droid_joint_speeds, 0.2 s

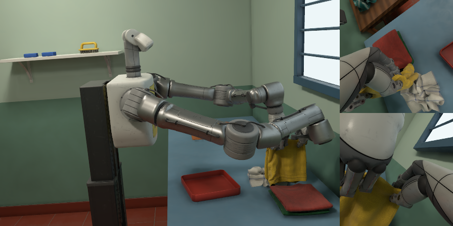R joints 62 43 -49 69 135 -56 -64, 735 -81 1011, 0 57 -82, 17 81 57, 4, tips 17 39 135, 26 58 137, 7 60 137, -12 53 132. L joints 78 13 -61 84 69 -97 -1, 626 -80 1010, 1 56 -83, -20 81 55, 5, tips 17 -42 133, 24 -63 134, 6 -64 134, -12 -61 132. Torso joints 753. Base. Camera 209 -1427 1482, -1 98 -22, 100 -1 -7

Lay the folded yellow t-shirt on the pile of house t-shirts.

[-0.09, -0.01, 0.07, -0.12, 0.00, -0.11, -0.14, 1.00, 0.000, 0.000, 0.000, 0.000, 0.000, 0.000, 0.000, 0.000, 0.000, 0.000, 0.000, 0.000, 0.03, -0.11, -0.13, -0.16, -0.01, 0.14, 0.01, 1.00, 0.000, 0.000, 0.000, 0.000, 0.000, 0.000, 0.000, 0.000, 0.000, 0.000, 0.000, 0.000, 0.000, 0.000, 0.000, 0.00]
